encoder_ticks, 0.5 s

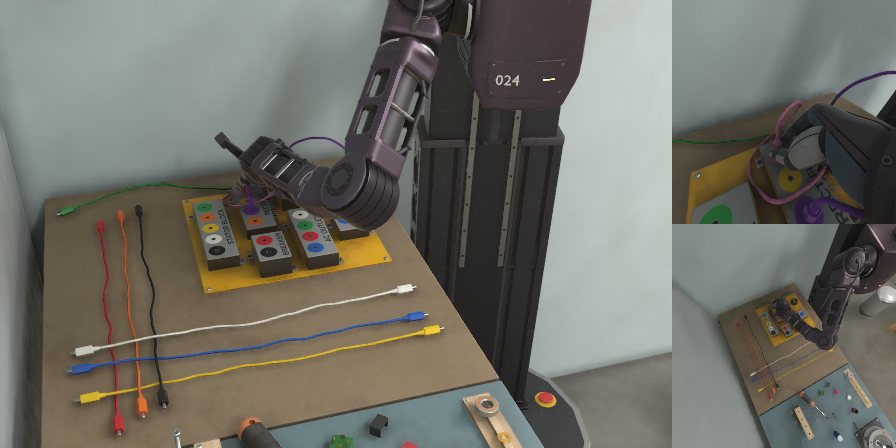R joints 54 15 134 117 -75 -37 94, -57 -456 38, -33 -52 -79, -85 53 0, 0, tips 18 31 104, 14 48 104, 6 38 53, -8 36 47, -18 35 42. Torso joints 713. Base. Camera 1294 -310 829, -84 1 -55, 2 100 -1
2659,2214,3573,3374,1194,1624,3115,0,18,31,104,14,48,104,6,38,53,-8,36,47,-18,35,42,713,0,0,2048

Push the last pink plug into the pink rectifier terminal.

2683,2301,3561,3262,930,1525,3426,0,17,64,85,20,18,86,6,38,53,-8,36,46,-18,34,43,713,0,0,2048
